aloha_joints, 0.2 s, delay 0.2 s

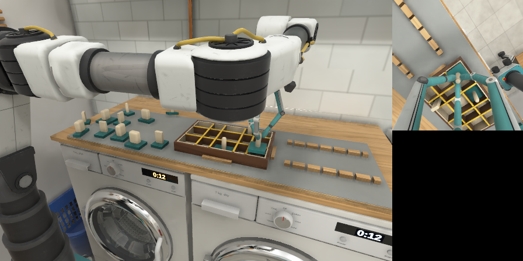R joints 100 94 -90 87 -91 97 60, 392 -602 106, 0 1 -100, -39 92 1, 11, tips 0 -11 199, 11 6 198, -10 6 199. Torso joints 338. Base. Camera -273 -678 427, 83 36 -43, 39 -92 -2
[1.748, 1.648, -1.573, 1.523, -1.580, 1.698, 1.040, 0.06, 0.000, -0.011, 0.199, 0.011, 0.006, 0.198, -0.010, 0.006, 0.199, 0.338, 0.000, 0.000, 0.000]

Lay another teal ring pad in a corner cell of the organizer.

[1.735, 1.659, -1.582, 1.540, -1.583, 1.663, 1.072, 0.00, 0.000, -0.001, 0.195, -0.003, -0.002, 0.193, 0.004, -0.002, 0.193, 0.338, 0.000, 0.000, 0.000]
